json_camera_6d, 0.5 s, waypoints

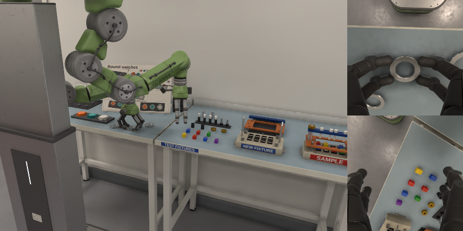R 28 -2 1347, -1 93 36, -9 -36 93, 126, tips 18 -74 147, 18 74 147, -18 74 147, -18 -74 147. L -226 74 1523, -1 94 35, -92 -14 35, 36, tips 18 26 130, 18 -27 130, -18 -26 130, -18 27 130. Base. Camera 612, 1 -93 -36
{"right": {"position": [0.028, -0.002, 1.347], "rotation": [-0.996, 0.023, -0.090, -0.092, -0.356, 0.930], "gripper": 0.126, "thumb": [0.018, -0.074, 0.147], "index": [0.018, 0.074, 0.147], "middle": [-0.018, 0.074, 0.147], "ring": [-0.018, -0.074, 0.147]}, "left": {"position": [-0.226, 0.074, 1.523], "rotation": [-0.381, 0.322, -0.867, -0.925, -0.144, 0.353], "gripper": 0.036, "thumb": [0.018, 0.026, 0.130], "index": [0.018, -0.027, 0.130], "middle": [-0.018, -0.026, 0.130], "ring": [-0.018, 0.027, 0.130]}, "base": [0.000, 0.000, 0.000]}

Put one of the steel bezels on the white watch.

{"right": {"position": [0.028, -0.001, 1.346], "rotation": [-0.995, 0.028, -0.093, -0.097, -0.355, 0.930], "gripper": 0.126, "thumb": [0.018, -0.074, 0.147], "index": [0.018, 0.074, 0.147], "middle": [-0.018, 0.074, 0.147], "ring": [-0.018, -0.074, 0.147]}, "left": {"position": [-0.226, 0.068, 1.521], "rotation": [-0.386, 0.318, -0.866, -0.923, -0.146, 0.357], "gripper": 0.019, "thumb": [0.018, 0.019, 0.127], "index": [0.018, -0.012, 0.125], "middle": [-0.018, -0.012, 0.125], "ring": [-0.018, 0.012, 0.125]}, "base": [0.000, 0.000, 0.000]}
